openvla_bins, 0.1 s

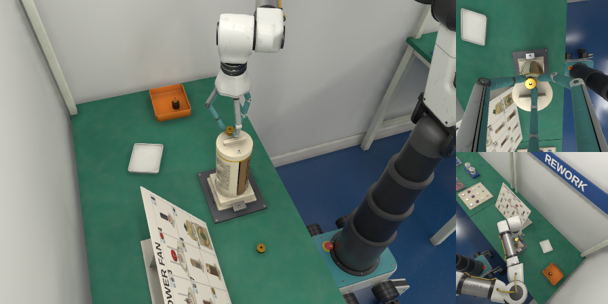R 8 -61 989, -2 63 77, 96 23 -16, 25, tips 0 -20 199, 18 10 199, -10 12 198. Base. Camera 979, 3 -63 -78

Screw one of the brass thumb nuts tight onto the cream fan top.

128 128 128 129 103 97 14 128 129 127 128 128 128 128 128 128 128 128 128
